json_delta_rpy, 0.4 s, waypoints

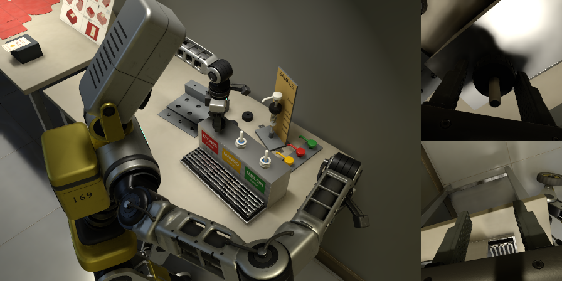R 449 -340 243, 0 0 -100, -96 -29 0, 50. L 402 170 171, 0 0 -100, -54 -84 0, 54. Base. Camera -2 -694 1062, 28 64 -72, 92 -40 0

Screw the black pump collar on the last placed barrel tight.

{"right": {"position": {"x": -0.8, "y": 0.7, "z": 0.4}, "rotation": {"roll": -0.1, "pitch": -0.3, "yaw": -0.2}}, "left": {"rotation": {"roll": 0.0, "pitch": -0.1, "yaw": 51.6}}, "base": {"forward": -0.2, "left": 0.0, "turn_left": 0.0}}
